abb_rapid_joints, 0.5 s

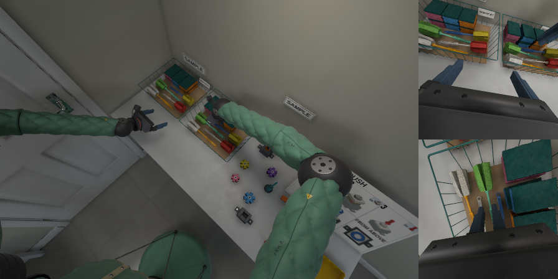R joints 90 14 -120 78 101 -40 167, 874 93 114, 11 32 -94, 95 -31 1, 17. L joints 79 69 -114 115 0 -29 -93, 750 356 149, 77 -28 -57, -34 -94 0, 107. Torso joints 796. Base. Camera 399 -142 1040, 36 20 -91, 43 -90 -3
T_ROB_R: MoveAbsJ [89.5,14.3,-120.2,77.7,100.8,-40.3,167.1], vmax, fine, tool0;
T_ROB_R: g_MoveTo 16.7;
T_ROB_L: MoveAbsJ [79.2,68.6,-114.4,115.4,-0.1,-28.7,-92.7], vmax, fine, tool0;
T_ROB_L: g_MoveTo 106.6;
Set_torso [795.8];
Set_base [0.0,0.0,0.0];

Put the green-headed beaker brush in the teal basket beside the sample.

T_ROB_R: MoveAbsJ [92.8,23.6,-117.3,90.7,98.5,-28.8,169.5], vmax, fine, tool0;
T_ROB_R: g_MoveTo 69.5;
T_ROB_L: MoveAbsJ [79.2,68.7,-114.4,115.5,-0.1,-28.8,-92.7], vmax, fine, tool0;
Set_base [0.0,-0.1,0.0];
